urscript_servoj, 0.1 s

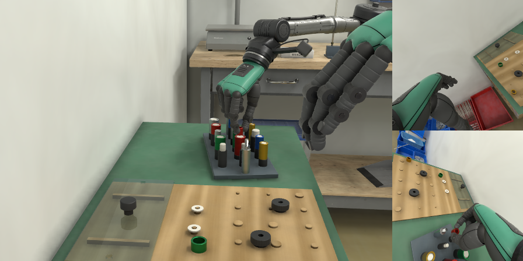R joints 140 72 -122 114 105 -52 -7, 518 -230 931, 1 0 -100, 72 69 0, 2, tips 15 35 124, 16 59 125, 7 45 63, -10 42 56, -22 42 51. L joints 108 79 -51 122 88 -99 41, 440 295 1095, 0 1 -100, -100 1 0, 96, tips 15 12 123, 21 -106 124, 4 -106 125, -13 -107 122, -28 -104 102. Torso joints 161. Base. Camera 603 702 1227, 1 -95 -31, -100 -1 1
servoj([2.4503, 1.2651, -2.1245, 1.9851, 1.8297, -0.9141, -0.1183]) # right
rq_move(250) # right
set_thumb([0.015, 0.035, 0.124]) # right
set_index([0.016, 0.059, 0.125]) # right
set_middle([0.007, 0.045, 0.063]) # right
set_ring([-0.010, 0.042, 0.056]) # right
set_little([-0.022, 0.042, 0.051]) # right
servoj([1.8773, 1.3713, -0.8966, 2.1364, 1.5393, -1.7223, 0.7162]) # left
rq_move(0) # left
set_thumb([0.015, 0.012, 0.123]) # left
set_index([0.021, -0.106, 0.124]) # left
set_middle([0.004, -0.106, 0.125]) # left
set_ring([-0.013, -0.107, 0.122]) # left
set_little([-0.028, -0.104, 0.102]) # left
set_torso([0.161])
set_base([0.000, 0.000, 0.0000])

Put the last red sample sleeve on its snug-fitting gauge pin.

servoj([2.4416, 1.3454, -2.1333, 2.0167, 1.7819, -0.9303, -0.1292]) # right
rq_move(255) # right
set_thumb([0.017, 0.048, 0.120]) # right
set_index([0.018, 0.048, 0.121]) # right
set_middle([0.007, 0.044, 0.063]) # right
set_little([-0.022, 0.041, 0.051]) # right
servoj([1.8760, 1.3717, -0.8977, 2.1357, 1.5376, -1.7210, 0.7149]) # left
set_base([0.000, 0.000, -0.0002])
